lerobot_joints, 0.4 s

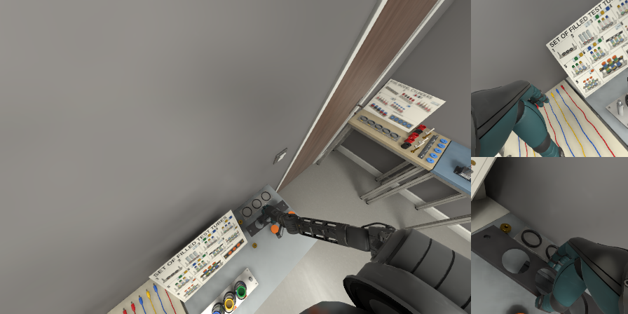R joints -20 39 -32 80 -32 -18 79, 282 -342 52, 0 0 -100, 100 0 0, 54, tips 16 13 124, 21 82 125, 3 82 125, -12 81 121. L joints -13 87 -87 124 -62 -56 134, 82 367 243, 0 0 -100, -100 2 0, 96, tips 15 12 123, 21 -106 124, 4 -106 125, -13 -107 122. Torso joints 705. Base. Camera 217 -43 1057, 45 -34 -83, -60 -80 0
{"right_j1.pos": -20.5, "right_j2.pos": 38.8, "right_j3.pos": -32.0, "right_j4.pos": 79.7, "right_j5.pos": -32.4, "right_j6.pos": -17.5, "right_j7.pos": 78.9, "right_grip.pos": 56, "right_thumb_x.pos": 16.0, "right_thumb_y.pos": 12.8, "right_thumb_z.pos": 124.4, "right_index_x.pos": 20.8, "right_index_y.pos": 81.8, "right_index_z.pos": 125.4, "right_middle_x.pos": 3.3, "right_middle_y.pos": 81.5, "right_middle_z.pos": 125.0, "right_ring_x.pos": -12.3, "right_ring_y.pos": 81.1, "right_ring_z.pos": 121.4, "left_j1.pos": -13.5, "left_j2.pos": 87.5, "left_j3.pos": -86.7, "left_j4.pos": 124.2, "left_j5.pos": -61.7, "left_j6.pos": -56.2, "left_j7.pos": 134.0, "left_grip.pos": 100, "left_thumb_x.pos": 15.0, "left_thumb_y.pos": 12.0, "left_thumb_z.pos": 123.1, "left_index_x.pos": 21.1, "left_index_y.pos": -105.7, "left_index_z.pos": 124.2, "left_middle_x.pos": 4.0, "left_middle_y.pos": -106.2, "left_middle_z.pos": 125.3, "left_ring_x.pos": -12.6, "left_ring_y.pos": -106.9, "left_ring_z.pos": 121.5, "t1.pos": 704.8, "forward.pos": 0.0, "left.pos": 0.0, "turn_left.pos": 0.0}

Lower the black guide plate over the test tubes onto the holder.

{"right_j1.pos": -35.1, "right_j2.pos": 39.6, "right_j3.pos": -26.5, "right_j4.pos": 95.2, "right_j5.pos": -40.8, "right_j6.pos": -23.8, "right_j7.pos": 82.5, "right_grip.pos": 41, "right_thumb_x.pos": 17.1, "right_thumb_y.pos": 49.1, "right_thumb_z.pos": 115.3, "right_index_x.pos": 20.2, "right_index_y.pos": 60.2, "right_index_z.pos": 121.6, "right_middle_x.pos": 3.8, "right_middle_y.pos": 69.3, "right_middle_z.pos": 122.3, "right_ring_x.pos": -12.5, "right_ring_y.pos": 76.8, "right_ring_z.pos": 120.6, "left_j1.pos": -13.5, "left_j2.pos": 87.4, "left_j3.pos": -86.7, "left_j4.pos": 124.2, "left_j5.pos": -61.7, "left_j6.pos": -56.3, "left_j7.pos": 134.0, "left_grip.pos": 100, "left_thumb_x.pos": 15.0, "left_thumb_y.pos": 11.9, "left_thumb_z.pos": 123.1, "left_index_x.pos": 21.1, "left_index_y.pos": -105.6, "left_index_z.pos": 124.2, "left_middle_x.pos": 4.0, "left_middle_y.pos": -106.2, "left_middle_z.pos": 125.3, "left_ring_x.pos": -12.6, "left_ring_y.pos": -106.9, "left_ring_z.pos": 121.5, "t1.pos": 704.9, "forward.pos": 0.1, "left.pos": 0.0, "turn_left.pos": 0.0}
